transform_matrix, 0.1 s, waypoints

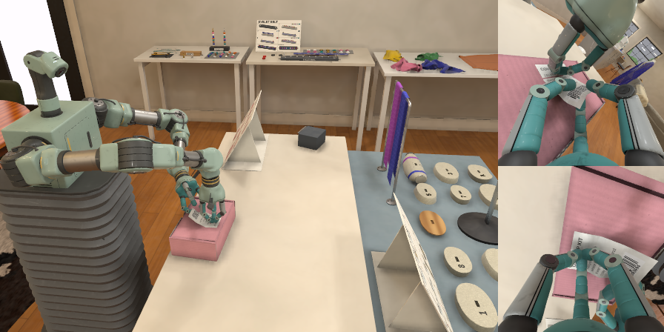R 557 -25 95, 1 0 -100, -94 35 -1, 0, tips 0 -5 146, 6 5 146, -6 5 146. L 485 4 124, 51 -84 -18, -19 -32 93, 22, tips 0 18 146, 16 -9 146, -18 -11 146. Base. Camera 843 -1144 942, -12 87 -48, 99 13 -2
right matrix: -0.352 -0.936 0.010 0.557 -0.936 0.352 0.003 -0.025 -0.006 -0.009 -1.000 0.095; gripper: 0.000; thumb: 0.000 -0.005 0.146; index: 0.006 0.005 0.146; middle: -0.006 0.005 0.146
left matrix: 0.836 -0.195 0.512 0.485 0.441 -0.317 -0.840 0.004 0.326 0.928 -0.180 0.124; gripper: 0.022; thumb: 0.000 0.018 0.146; index: 0.016 -0.009 0.146; middle: -0.018 -0.011 0.146
base: 0.000 0.000 0.000

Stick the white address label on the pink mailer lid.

right matrix: -0.351 -0.936 0.004 0.556 -0.936 0.351 0.001 -0.025 -0.003 -0.003 -1.000 0.088; gripper: 0.001; thumb: 0.000 0.005 0.141; index: -0.007 -0.003 0.138; middle: 0.007 -0.004 0.138
left matrix: 0.836 -0.196 0.512 0.485 0.440 -0.319 -0.839 0.004 0.328 0.927 -0.181 0.124; gripper: 0.028; thumb: 0.000 0.020 0.147; index: 0.017 -0.010 0.146; middle: -0.023 -0.013 0.146
